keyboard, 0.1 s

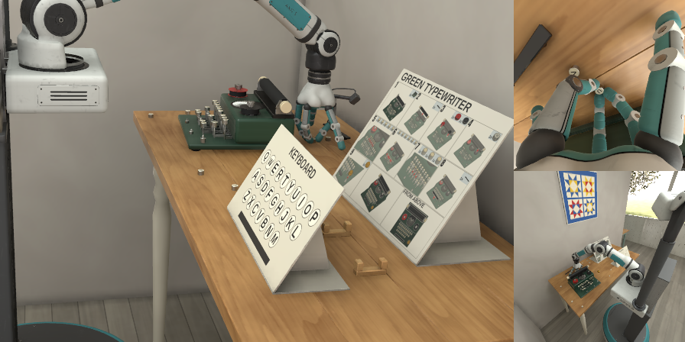R 187 566 1932, 0 100 0, -95 0 -32, 12, tips 0 -13 146, 103 -34 137, 8 11 146, -8 12 146, -107 -35 135. Base. Camera 580, 2 33 94, 100 -7 0

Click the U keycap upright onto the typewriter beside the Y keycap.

> r7 x12 index -1 1 0
